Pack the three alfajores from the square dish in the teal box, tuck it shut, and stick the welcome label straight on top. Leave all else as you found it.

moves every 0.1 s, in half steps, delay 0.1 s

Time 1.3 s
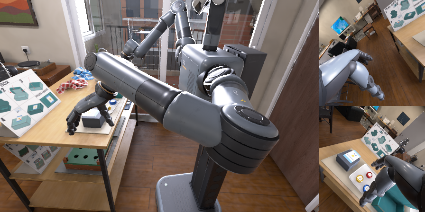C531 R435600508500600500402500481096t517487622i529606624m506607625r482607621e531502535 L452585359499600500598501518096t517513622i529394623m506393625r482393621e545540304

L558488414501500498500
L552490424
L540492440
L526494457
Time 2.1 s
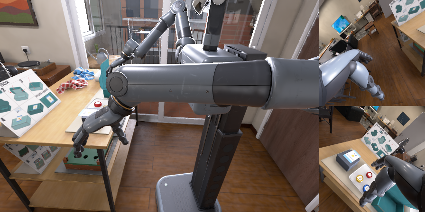C531 R435600508500600500402500481096t517487622i529606624m506607625r482607621e531502535 L466582339499600500598501518096t517513622i529394623m506393625r482393621e572521311

hold
B500500498
B500500491
B500500481
L500500500 B499500471
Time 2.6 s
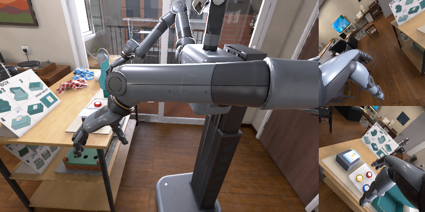C531 R437600510500600500401500483096t517487622i529606623m506607625r482607621e533502536 L464582341499600500599501516096t517513622i529394623m506393625r482393621e569521311

R501500503 B499500463
R502500504 L501498503 B499500455
B500500448
R502500501 L499500502 B499500441
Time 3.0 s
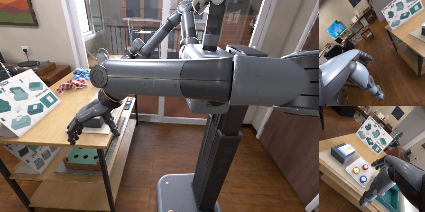C531 R447600525500600500400500495096t517487622i529606623m506607625r482607621e547502539 L454582354499600501600501504096t517513622i529394623m506393625r482393621e554521312

B499500436
B499500430
B499500426
L501498503 B499500422
